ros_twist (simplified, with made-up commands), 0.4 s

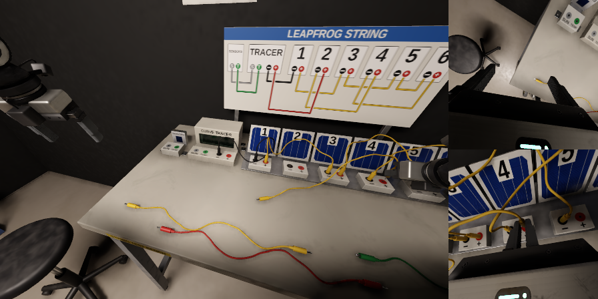R 475 -536 77, 68 -18 -71, -25 -97 0, 10. L 470 390 219, 26 0 -97, 0 -100 0, 110. Base. Head 0 37. Camera 127 0 435, 80 0 -60, 0 -100 0

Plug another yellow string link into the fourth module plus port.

right_twist: {linear: {x: 0.000, y: -0.001, z: -0.001}, angular: {x: 0.00, y: 0.00, z: 0.00}}
right_gripper: {position: 0.000}
left_twist: {linear: {x: 0.000, y: 0.000, z: 0.000}, angular: {x: 0.00, y: 0.00, z: 0.00}}
left_gripper: {position: 0.110}
cmd_vel: {linear: {x: 0.000, y: 0.000}, angular: {z: 0.000}}
head: {pan: 0.00, tilt: 0.00}
